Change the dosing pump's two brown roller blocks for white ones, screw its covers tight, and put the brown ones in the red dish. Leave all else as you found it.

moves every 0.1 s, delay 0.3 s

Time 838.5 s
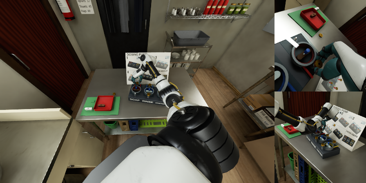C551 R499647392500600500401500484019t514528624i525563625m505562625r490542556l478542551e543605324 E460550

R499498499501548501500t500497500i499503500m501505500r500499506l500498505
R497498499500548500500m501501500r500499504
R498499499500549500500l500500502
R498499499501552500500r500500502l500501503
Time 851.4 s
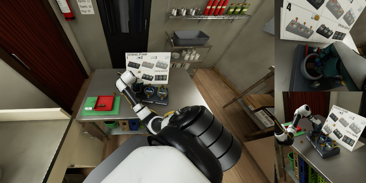C551 R497648380500600500558500582007t515535625i524557626m506557626r490540566l479539560e519629294 E460550

Rt501514497i499494499m500498498r500500497l500500497
Rl501500497
R499496499t501511497i499494498r500500497
R499490499m500496498r500500497l501501498
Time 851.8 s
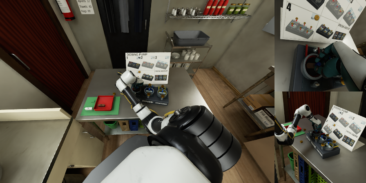C551 R497648380500600500558500582006t515535625i524556626m506555626r490540566l479539560e519629294 E460550

R500484499r500500497l500500498
R500481499
R500482499r500500497l500500498
R499484499t502512496i498493497m500495497l500501498
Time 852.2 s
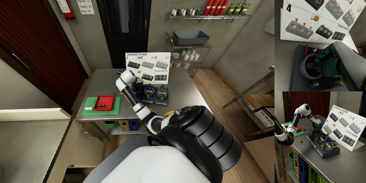C551 R497646379500600500558500582004t515537625i524556626m506556625r490540562l479540556e519629295 E460550

R499488498t502513496i498492497r500501497l500501498
Rm500494497l500501498
Rl500501498
R500498499r499501499
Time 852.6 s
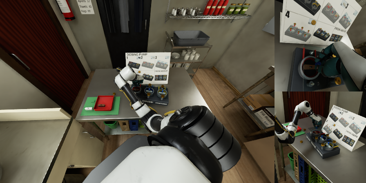C551 R497639380500600500558500582004t515537625i524556626m506556625r490540559l479540554e518628297 E460550

Rl500501499
hold
R498498499500499500500r500501499
R487497504500495500500
R473496511500490500500
R461497517500485500500
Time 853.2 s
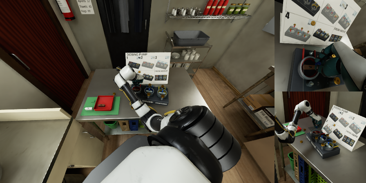C551 R497639380500600500558500582004t515537625i524556626m507556625r490542557l478542551e517627297 E460550

R454498520500482500500
R452500520501481500500
R453503520501480501500
R459516517501479501500
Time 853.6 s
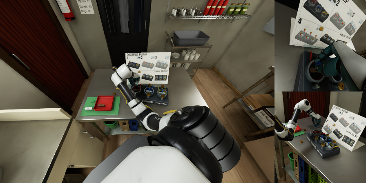C551 R487638384500600499547501588004t515537625i524556626m507556625r490542556l478542551e510625299 E460550

R468529514501478501500
R477540509500479500500
R486542505501482501500
R491540502501486501500
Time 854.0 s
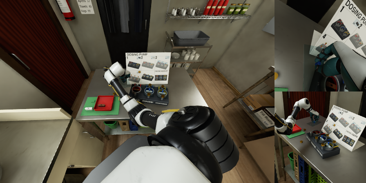C551 R469641393501600499520500598004t515537625i524556626m507556625r490542556l478542551e501619302 E460550

R494533501501489501500t503513495m499494497r500501500
R497523500501493500500
R499517499500497500500
R500511499
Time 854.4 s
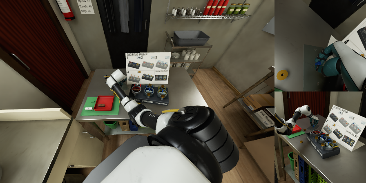C551 R461659396501600499494501600004t515537625i524556626m507556625r490542556l478542551e501620302 E460550

R500506499
R500502499
R500500498
hold
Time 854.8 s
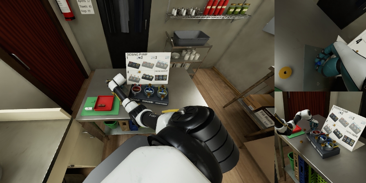C551 R460667396501600499488501599003t516537624i524556626m506556625r490543556l478542551e502620302 E460550

hold
Rt501507498i499496499m500498499
Rt499500500i500499500m500500501
Rt500498500i500502500m500502500
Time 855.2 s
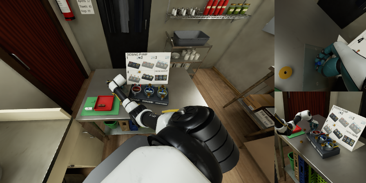C551 R460668396500600500488500599004t516537624i524556626m506555625r490543556l478542551e502620302 E460550

R500496499t500496500i500504500m500504500
R501487498501500500500t500492499i500512499m500510499r500499502l500499501
R504474497502501500500t500492500i499511499m500510500r500500504l501498505
R512462493503504500500t500495500i499506499m500506500r500499504l500499503
R520454489503507500500t500499500i499500500m500501500r500497504l501498505
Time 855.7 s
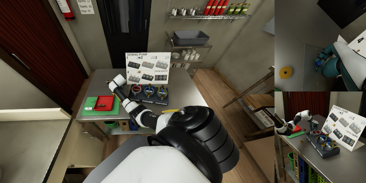C551 R460668396500600499488501599008t515534625i524558626m506558625r490543556l478542551e502620302 E460550

R525452486502508500500i500498500m500499500r500497504l500499504
R528453486502509500500r500499505
R535463483502510500500
R542474479502510500500r500500502l501500501
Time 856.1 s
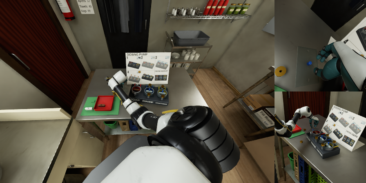C551 R465655394500600503493497600024t515527624i523567625m506566625r490541561l478540555e505623299 E460550

R545486477502509499500r500500501l501500501
R544493478502508499500
R538499481501506499500
R529501485500505500500
